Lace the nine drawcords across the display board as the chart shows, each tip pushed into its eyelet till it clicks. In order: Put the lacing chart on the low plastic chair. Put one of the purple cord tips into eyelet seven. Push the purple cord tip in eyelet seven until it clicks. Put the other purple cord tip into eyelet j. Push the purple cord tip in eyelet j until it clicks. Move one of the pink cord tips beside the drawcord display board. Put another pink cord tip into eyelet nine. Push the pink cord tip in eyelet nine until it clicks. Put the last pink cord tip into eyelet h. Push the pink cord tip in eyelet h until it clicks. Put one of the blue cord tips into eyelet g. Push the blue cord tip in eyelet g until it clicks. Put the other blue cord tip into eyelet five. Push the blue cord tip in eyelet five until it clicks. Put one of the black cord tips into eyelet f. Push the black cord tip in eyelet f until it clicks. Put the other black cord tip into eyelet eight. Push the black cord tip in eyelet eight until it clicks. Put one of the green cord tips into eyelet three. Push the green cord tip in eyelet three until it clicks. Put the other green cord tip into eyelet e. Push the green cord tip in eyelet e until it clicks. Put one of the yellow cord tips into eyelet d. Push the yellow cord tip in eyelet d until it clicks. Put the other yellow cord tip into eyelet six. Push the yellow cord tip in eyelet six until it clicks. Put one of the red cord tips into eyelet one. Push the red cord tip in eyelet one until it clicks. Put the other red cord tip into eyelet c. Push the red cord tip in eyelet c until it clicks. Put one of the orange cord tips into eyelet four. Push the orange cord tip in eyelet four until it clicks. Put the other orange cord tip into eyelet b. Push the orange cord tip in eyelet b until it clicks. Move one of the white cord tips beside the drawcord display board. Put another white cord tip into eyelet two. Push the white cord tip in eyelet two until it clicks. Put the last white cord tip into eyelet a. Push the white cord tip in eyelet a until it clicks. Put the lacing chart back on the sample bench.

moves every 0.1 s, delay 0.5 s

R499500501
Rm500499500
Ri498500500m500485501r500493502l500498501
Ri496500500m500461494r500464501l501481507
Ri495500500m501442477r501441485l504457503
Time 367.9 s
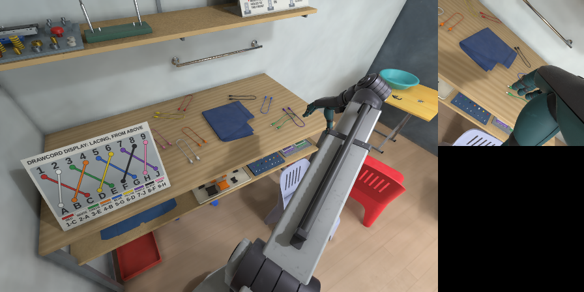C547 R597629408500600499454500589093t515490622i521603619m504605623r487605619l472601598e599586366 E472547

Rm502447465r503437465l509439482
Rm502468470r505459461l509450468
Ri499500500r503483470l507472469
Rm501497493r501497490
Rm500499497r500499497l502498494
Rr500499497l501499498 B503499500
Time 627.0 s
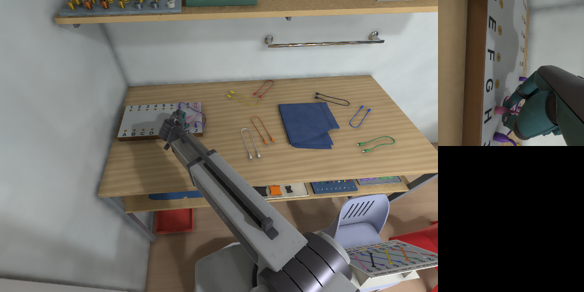C553 R462680417553572544436499577000t514541621i517562622m506536580r492529571l483531562e470636356 E495553

R506477500498507503500t500501500r500501503l500501505
R516481505496511505500t500501500i500499500
R524486510496514506500
R528491513496516507500
R530494514496517507500
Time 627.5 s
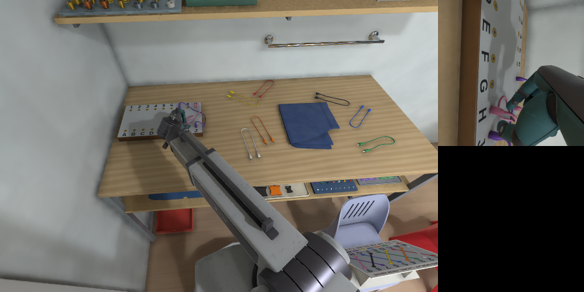C553 R461674416554573542439500579005t515530622i515565622m506536586r492531576l482532567e469632355 E495553

R532496514496517507500
R532497514497516508500
R533498513498516508500
R534498511498516508500
R534498510499516508500
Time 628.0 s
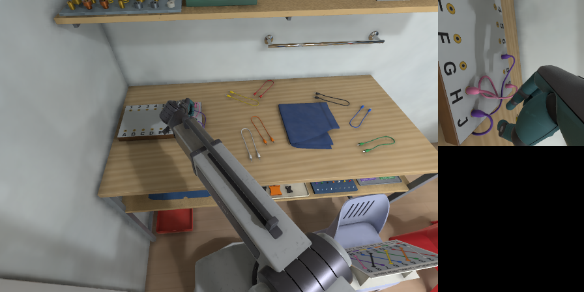C553 R473668420553582522462500592004t515531622i515564622m506536587r492531579l482532570e474623363 E495553

R535498509499516508500
R535498508499516508500
R535498507500516508500
R536498507501517508500
R536498507502517508500
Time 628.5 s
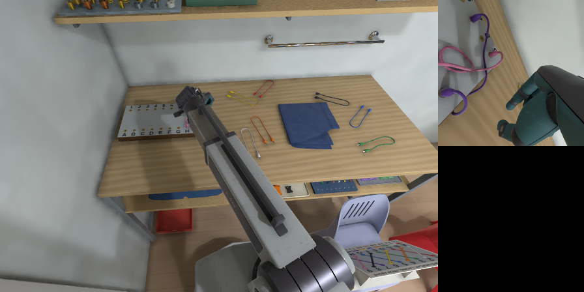C553 R491667425543590504492500600004t515531622i515564622m506536587r492531579l482532570e486619374 E495553

R536498506502516508500
R537498505502516508500
R537498505502516508500
R536498505503516507500
R536498504504516507500
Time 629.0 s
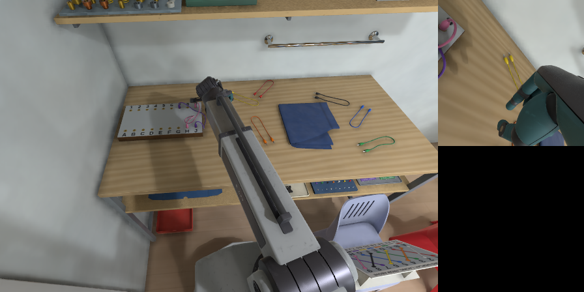C553 R510666429527596493523500597004t515531622i515564622m506536587r492531579l482532570e501616380 E495553

R536499504504516507500
R537499504505517506500
R537498503505517506500
R536498503505516506500
R535499503506516506500
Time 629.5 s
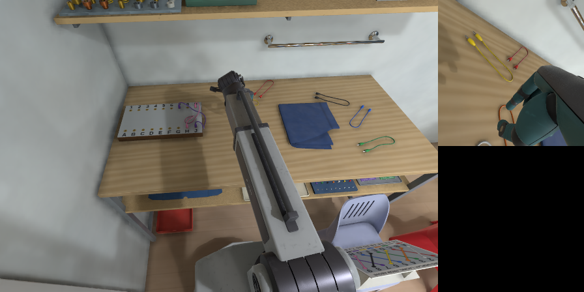C553 R529665431510599493552501586004t515531622i515564622m506536587r492531579l482532570e517614384 E495553

R536499502506516505500
R536499502507516504500
R535499502507516504500
R535499502507516504500
R535499502507517504500
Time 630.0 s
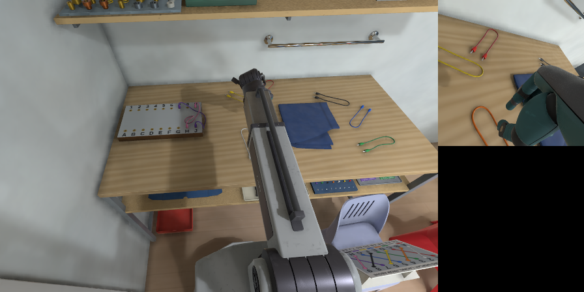C553 R548664433496600502576502565004t515531622i515564622m506536587r492531579l482532570e533614386 E495553

R534499501508517503500
R534499500508516502500
R534499500508516502500
R533499501508517502500
R528499500507514501500
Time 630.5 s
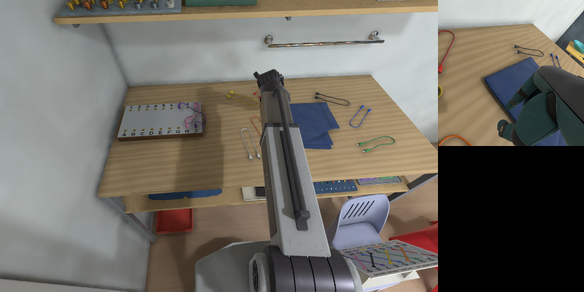C553 R569663434490598519593502536004t515531622i515564622m506536587r492531579l482532570e547614386 E495553

R515500500503507500500
hold
hold
hold
hold
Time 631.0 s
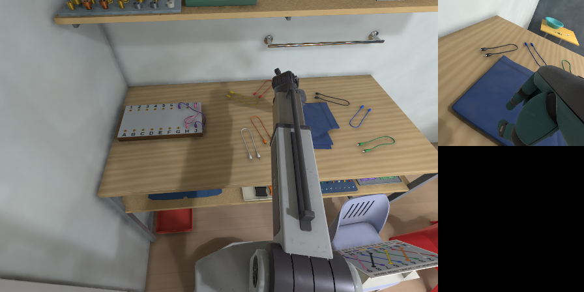C553 R585662434494594535599503510004t515531622i515564622m506536587r492531579l482532570e557616386 E495553

hold
R499501500
hold
hold
hold
R514499500504507500500
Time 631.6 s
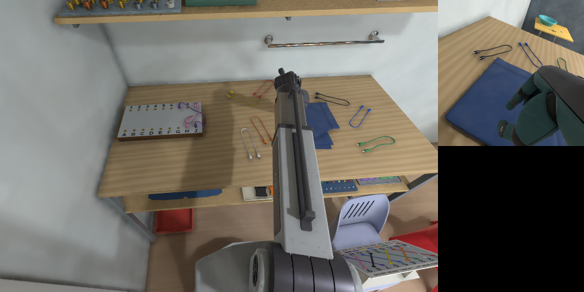C553 R586662434495593535600502509004t515531622i515564622m506536587r492531579l482532570e558616386 E495553

R528499500508514500500
R533500500508517500500
R533500499508517500500
R531499499508516499500
R530499498508516498500
R530499498508517497500
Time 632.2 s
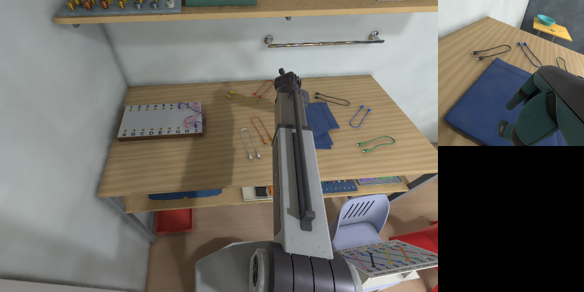C553 R590662434498592539600502502004t515531622i515564622m506536587r492531579l482532570e561617386 E495553

R530499498508517497500
R530500498508517497500
R529500497508516496500
R527500497507516496500
R526500497506515496500
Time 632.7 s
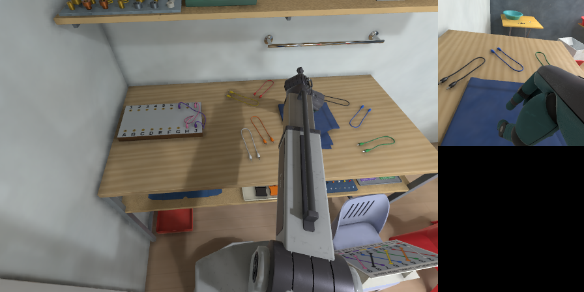C553 R610662433516584553595502468004t515531622i515564622m506536587r492531579l482532570e569620389 E495553

R522500497505513496500
R517500498504511497500
R512500499503508497500
R508500499501505498500
R504500500500502499500
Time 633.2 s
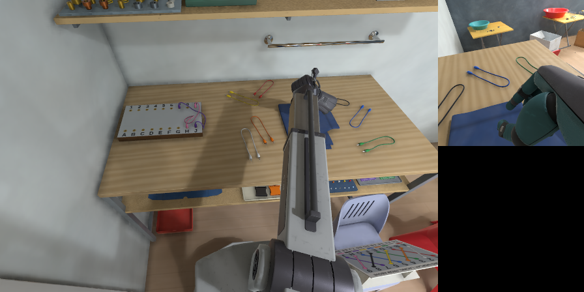C553 R624661432535575556583503444004t515531622i515564622m506536587r492531579l482532570e576624394 E495553

hold
hold
R500500500 B501499500
B504491500
B509478500
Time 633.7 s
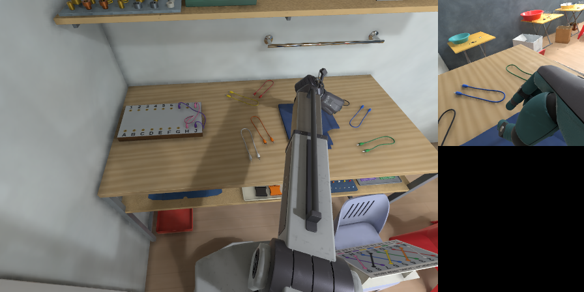C553 R632661431547570554573503432004t515531622i515564622m506536587r492531579l482532570e580626397 E495553

B515465500
B519457500
B520455500
B518459499
B514468499
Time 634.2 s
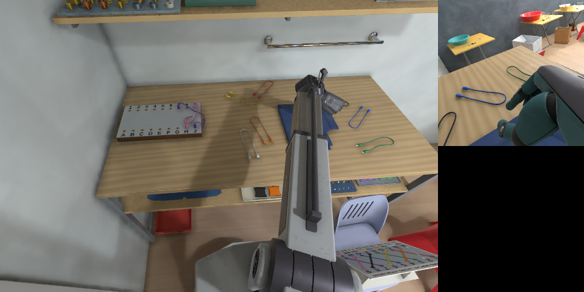C553 R636660432548569554573503432004t515531622i515564622m506536587r492531579l482532570e584625399 E495553

B508482500
hold
hold
hold
hold
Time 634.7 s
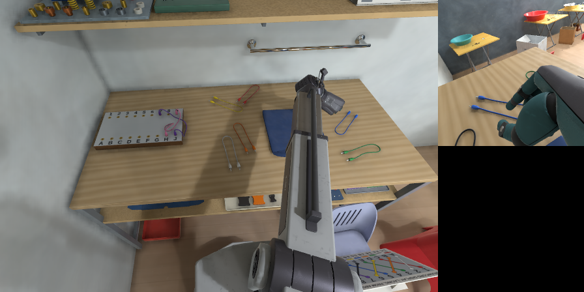C553 R633662436546570555574503433004t515531622i515564622m506536587r492531579l482532570e580627401 E495553

hold
hold
hold
R504502500
R509505501
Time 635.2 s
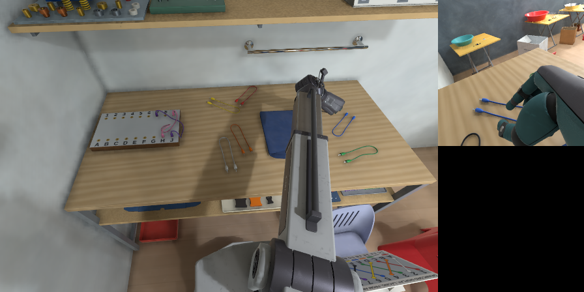C552 R633658434547570554574503432004t515531622i515564622m506536587r492531579l482532570e580623400 E495553

R514508501
R519511501
R524516502
R528520502
R528523503
R525525505501500500500
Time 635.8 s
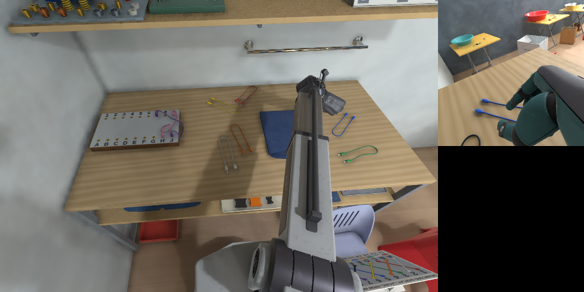C552 R635659434547570554574503432004t515531622i515564622m506536587r492531579l482532570e583624400 E495553

R518524506
R512521506
R506516505
R503511503
R501505502
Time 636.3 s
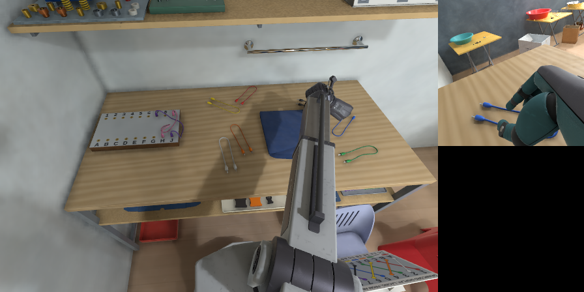C552 R649670435547569554574503432004t515531622i515564622m506536587r492531579l482532570e595634402 E495553

hold
hold
hold
hold
R506502506
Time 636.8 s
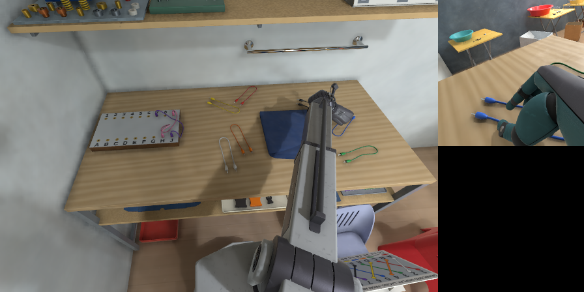C552 R654679437547569555574503432004t515531622i515564622m506536587r492531579l482532570e599641404 E495553

R513505511
R519508517
R521510520500500501500
R519512517
R515512513500501500500
R508510508
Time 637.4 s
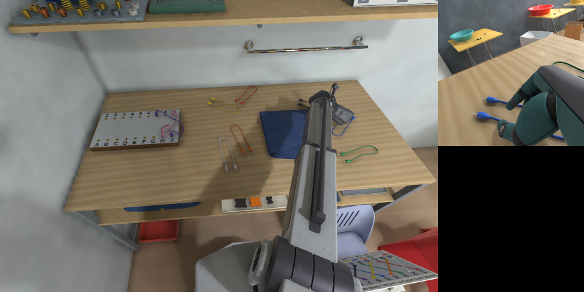C552 R657680440547569555574503432004t515531622i515564622m506536587r492531579l482532570e601642407 E495553

R503507504
R501503501
hold
Rt500503499i500501500
Rt501513496i501490498m500499497r500499497l501500498
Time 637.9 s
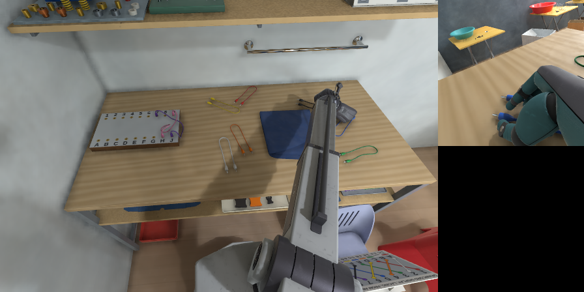C552 R665686448547570554573504432004t515531622i515564622m506536587r492531579l482532570e610647416 E495553

Rt502522492i503481495m500498496r500499496l501499496
R499501500t502516494i503484496m500498496l502499496
Rt501510497i502490497m500498496r500499496l502499496
R500502501t500501501i500499500m500498496r500499496l502500496
R500502501t499500501i499501500m501499496r500499496l501499496
Rt499499500i499501500m501499496r500499496l500500498
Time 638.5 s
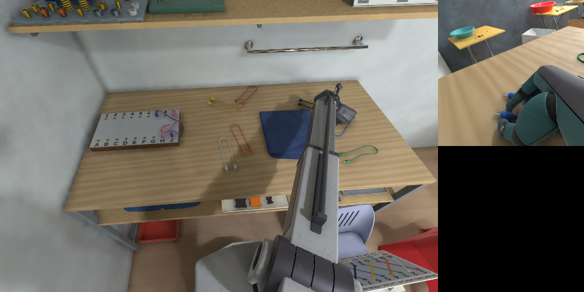C552 R666687448547570554573504432000t515537620i516560622m506536585r492531578l482532569e610648416 E495553

Rt500501500i500498500m500500498r500500497l499500500
Rt500504499i501495499m500500498r500500497l500501500
Rm500500497r500500497l500501499
Rt500507498i501493498r500499496l501500498
Rt499507498m500500497
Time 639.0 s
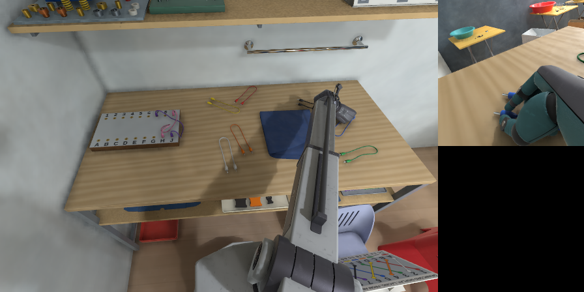C552 R666687448547569554573504432000t516537621i516561622m507533579r492529572l484530563e610648416 E495553

Rm500500498r500500496
Rm500500498l500500499
hold
hold
Rr500500497
R500500501
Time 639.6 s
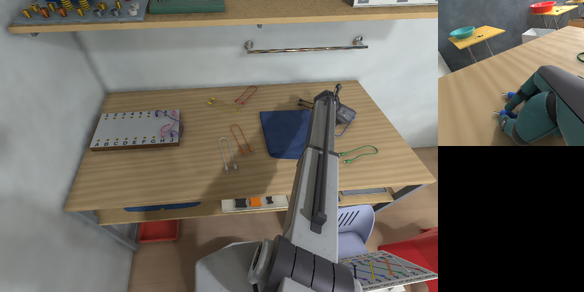C552 R666687448547570554573504432000t516538621i516560622m507533574r492529568l483531560e610648416 E495553

R500499501
R500499500
R500498500
R500495500
R500489500
R499484499500499500500
R498477495499495500500
